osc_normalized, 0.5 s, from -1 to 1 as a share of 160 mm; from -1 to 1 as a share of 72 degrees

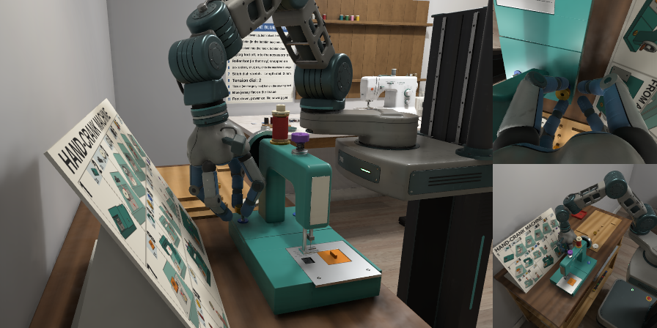R 514 197 73, -19 1 -98, 81 -57 -16, 29, tips 0 -28 156, 20 0 154, 0 20 154, -30 0 157. Base. Camera 657 812 324, -26 -93 -26, -96 27 0

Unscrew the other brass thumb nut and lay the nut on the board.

[0.189, -0.367, 0.291, 0.000, 0.000, 0.000, 0.89, 0.006, 0.030, -0.013, -0.051, 0.000, -0.023, 0.000, -0.051, -0.023, 0.056, -0.006, -0.015, 0.000, 0.000, 0.000]
